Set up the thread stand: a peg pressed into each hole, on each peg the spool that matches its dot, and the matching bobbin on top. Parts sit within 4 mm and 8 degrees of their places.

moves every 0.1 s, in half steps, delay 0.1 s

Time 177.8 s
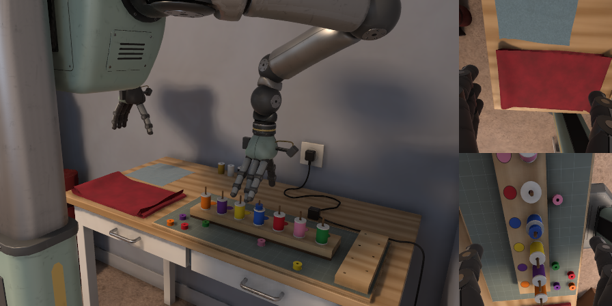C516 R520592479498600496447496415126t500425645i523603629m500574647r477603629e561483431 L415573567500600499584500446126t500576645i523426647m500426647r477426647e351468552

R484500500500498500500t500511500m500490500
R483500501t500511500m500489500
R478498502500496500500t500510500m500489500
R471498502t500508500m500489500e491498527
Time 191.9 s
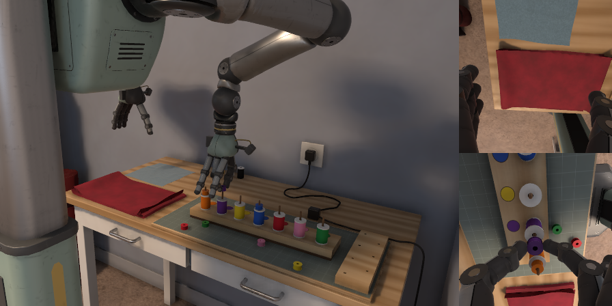C516 R494595493498600496447496415017t500481645i523590639m500516647r477591639e548487458 L415573568500600499584500446126t500576645i523426647m500426647r477426647e351468552

R500522497
R500528500
R499520498
hold
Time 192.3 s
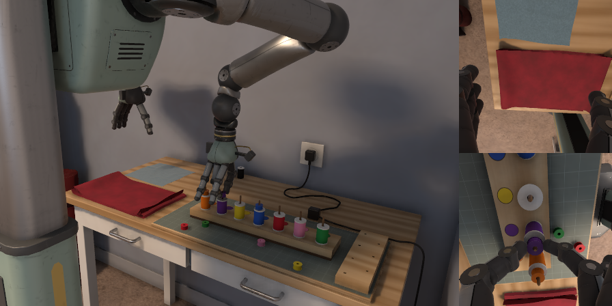C516 R495600493498600496447496415017t500481645i523590639m500516647r477591639e547490458 L415573567500600499584500446126t500576645i523426647m500426647r477426647e351468552

hold
hold
R500500497t500501500m500497499r500503498
R500502497t500501500m500500501r500501500
Rt500499500m500501500
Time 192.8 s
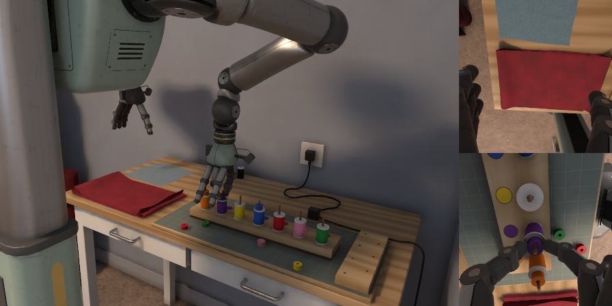C516 R494601493498600496447496415017t500481645i523590639m500516647r477591639e547491458 L415573567500600499584500446126t500576645i523426647m500426647r477426647e351468552

R500498497t500499500m500501500
R500488497t500498500m500501500r500499501
R500478497501502502500t500498500m500502500r500500501
R499470498503516500500t500495500i500501499m500505500r500501500
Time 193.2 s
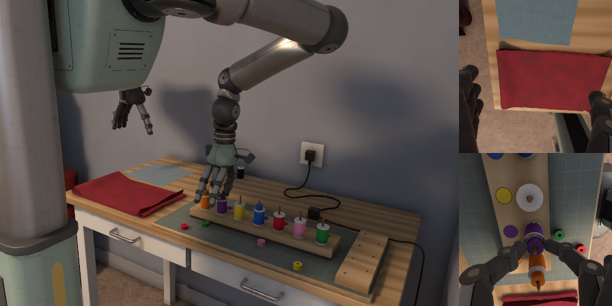C516 R494601493498600496447496415020t500480645i523590639m500518647r477591639e547490458 L415573568500600499584500446126t500576645i523426647m500426647r477426647e351468552

R498468497503530500500t500495500i500506496m500506500r500506496
R494470492503536500500i500509493r500506495e508484494
R489474489503536500500i500509494r500507495e505488496
R482480486503536500500i500507494
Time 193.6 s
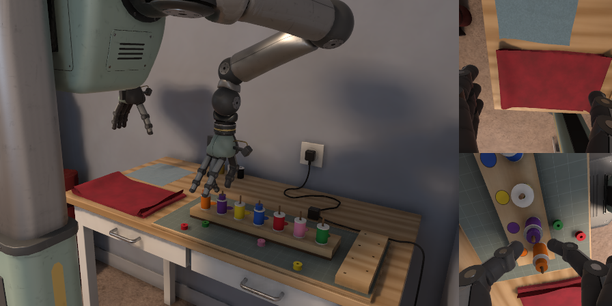C516 R494594493497600499432497427029t500476645i523594636m500523647r477594636e549487456 L415573567500600499584500446126t500576645i523426647m500426647r477426647e351468552

R478488484504536502500i500505496r500505496
R478496482504536502500
R478504482503536500500i500504496r500504497
R480514485503536500500i500504496r500504497
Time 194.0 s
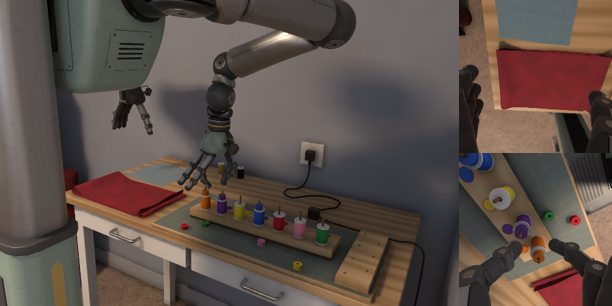C516 R489592490496600502414498449031t500475645i523600632m500524647r477597634e550488455 L415573568500600499584500446126t500576645i523426647m500426647r477426647e351468552

R484520490503536500500r500504496
R488524491503536500500r500504497
R491526492504536502500r500504497
R494530492504536502500
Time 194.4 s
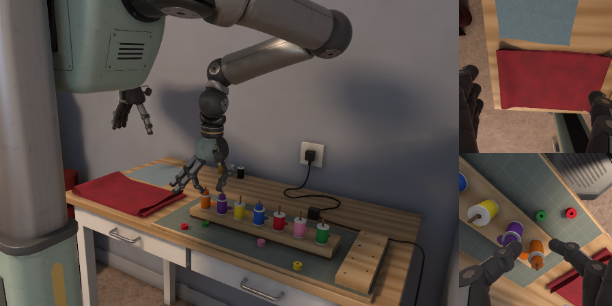C516 R486596488497600504403499474031t500475645i523600632m500524647r477599632e548494455 L415573568500600499584500446126t500576645i523426647m500426647r477426647e351468552

R497528492503536500500
R496528495503536500500
R496528495506536501500
R498528497506536501500e495520497
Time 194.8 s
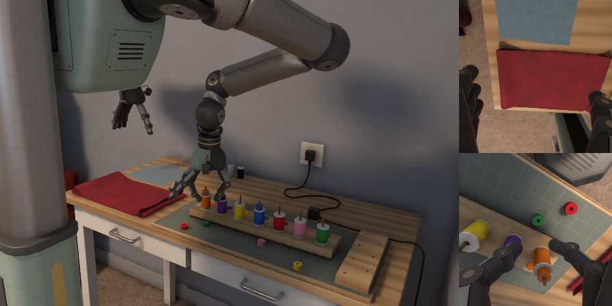C516 R485602487498600507400498502031t500475645i523600632m500524647r477602630e547501454 L415573567500600499584500446126t500576645i523426647m500426647r477426647e351468552

R498528497503536500500e493522498
R498530497503536500500e493526495
R498528497504536502500
R498526497504532502500
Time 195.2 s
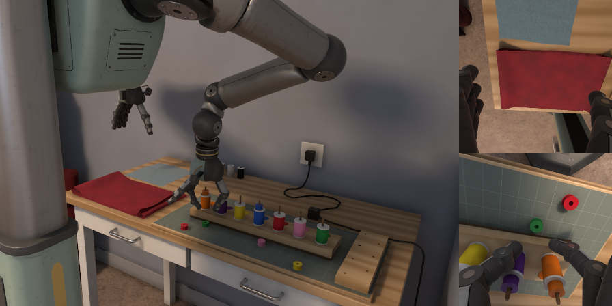C516 R484609487501600510405498530031t500475645i523600632m500524647r477602630e546506453 L415573568500600499584500446126t500576645i523426647m500426647r477426647e351468552

R502522499503528500500
R500512497502516499500
hold
R499500498500500500500
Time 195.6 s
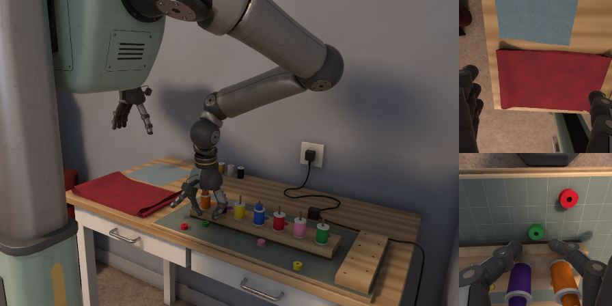C516 R484614486503599511412497548031t500475645i523600632m500524647r477602630e544511451 L415573567500600499584500446126t500576645i523426647m500426647r477426647e351468552

hold
R500500497
R498506494
R497514490500502503500
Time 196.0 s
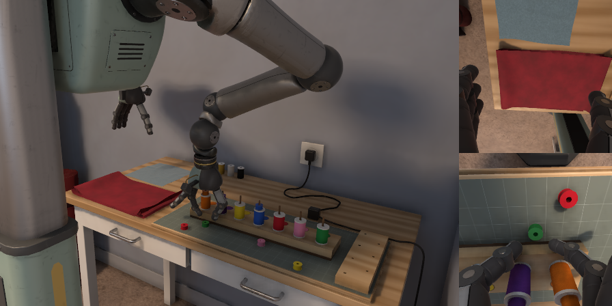C516 R484614487503599511413497548031t500475645i523600632m500524647r477602630e544511451 L415573568500600499584500446126t500576645i523426647m500426647r477426647e351468552

R497518492
R499518496500500500500
R500516497
R500512497
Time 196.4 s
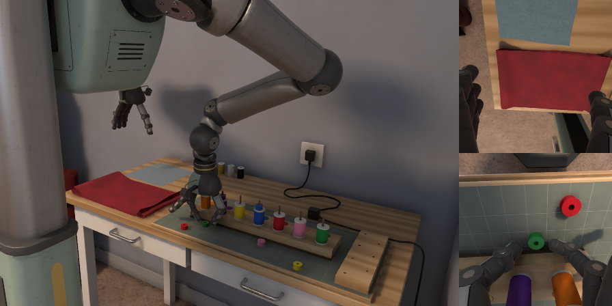C516 R483618485502599511413497549031t500475645i523600632m500524647r477602630e544513450 L415573567500600499584500446126t500576645i523426647m500426647r477426647e351468552

R499506498
hold
hold
Rt500501500i500503497m500497499r500501499
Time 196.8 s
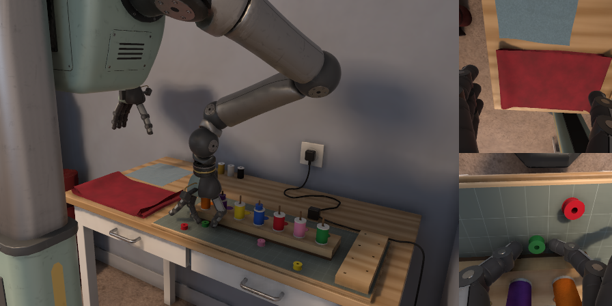C516 R483620485503599510413497549031t500475645i523600632m500524647r477602630e543514450 L415573567500600500584500446126t500576645i523426647m500426647r477426647e351468552

Rt500505500m500494499
Rt500508500
Rt500509500i500503497m500495500
Rt500505500m500496500
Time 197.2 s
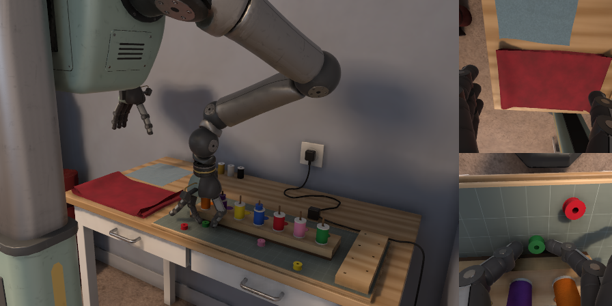C516 R484619485503599510413497549025t500476645i523599632m500519646r477601631e543514450 L415573567500600499584500446126t500576645i523426647m500426647r477426647e351468552

Rt500506500m500496501
Rm500497500
Rt500506499
Rt500507499
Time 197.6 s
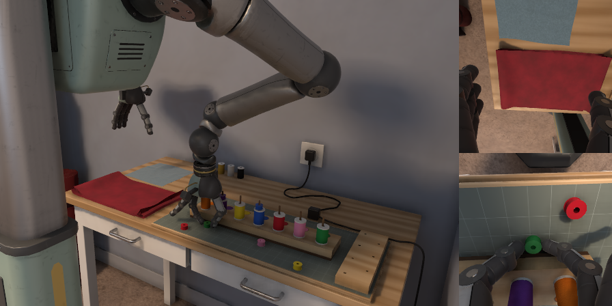C516 R484619485503599510413498549020t500477646i523599633m500515647r477601631e543514451 L415573567500600500584500446126t500576645i523426647m500426647r477426647e351468552

Rt500505498i500503497m500495498r500501499
Rt500508498i500499500m500491497r500498502
R496498501i500497502r500495504
R497488500502498503500t500507498i500496503m500494498r500494505
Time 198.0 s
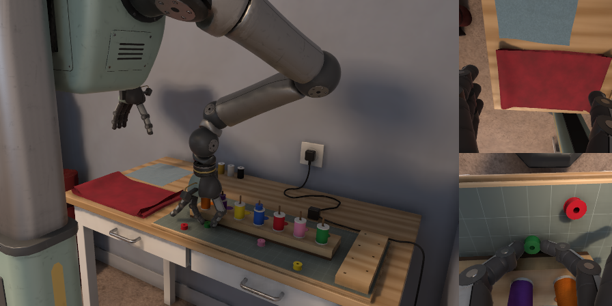C516 R484619485503599510413498549016t500478645i523596635m500512646r477600632e543514451 L415573567500600499584500446126t500576645i523426647m500426647r477426647e351468552

R503468498501488502500t500506498i500498502m500494498r500494505
R506448495500476500500r500494504
R514438492500470500500t500504499m500495499r500497502e526450497
R523434487500466500500t500503499i500502498m500496499r500500499e533444487
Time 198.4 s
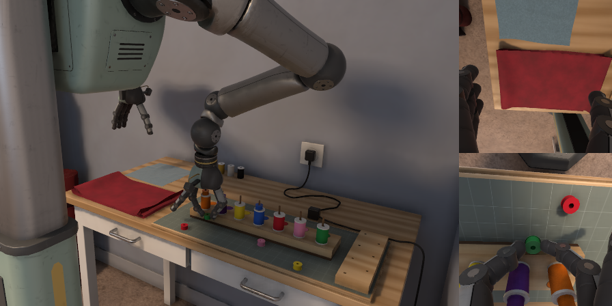C516 R484611485501599511407497538016t500480645i523592638m500513646r477592638e545510450 L415573568500600499584500446126t500576645i523426647m500426647r477426647e351468552

R532440483500466500500i500503498r500499500e537446473
R542448480500466500500i500502499m500495498
R552458475500464500500i500499500
R557468473498464501500i500500499m500494498r500498501
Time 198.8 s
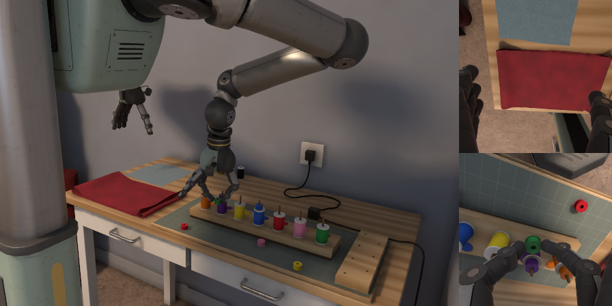C516 R492599482498599511401496512016t500480645i523595636m500513647r477591638e553498444 L415573568500600499584500446126t500576645i523426647m500426647r477426647e351468552

R561476470498466501500t500504499i500501499m500493497r500498502
R563484471500466500500t500505499i500503498m500492497r500497502
R565490469500464500500t500506498i500503498m500491496r500495503
R565496469500466500500i500501499m500492497e517474431
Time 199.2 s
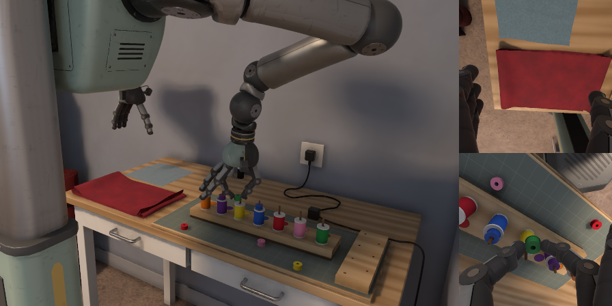C516 R506594476494599510401496485016t500479645i523591638m500513646r477589639e561490428 L415573567500600499584500446126t500576645i523426647m500426647r477426647e351468552

R565498469500466500500r500495503
R566498471500464500500
R565500469500464500500i500497502
R563500471500466500500i500496503r500498501
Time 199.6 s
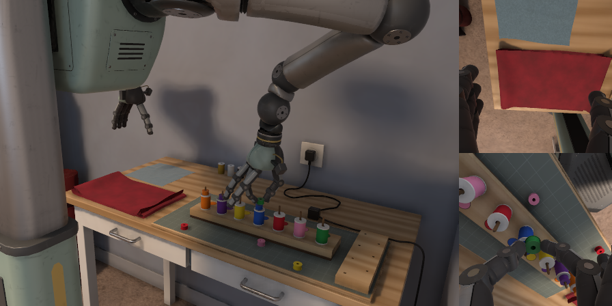C516 R521594469492599508409495459015t500480645i523592638m500513646r477584642e564486412 L415573567500600499584500446126t500576645i523426647m500426647r477426647e351468552

R563500471500466500500
R563498471500464500500
R565498469499464498500i500502499
R566498471499464498500e499484473
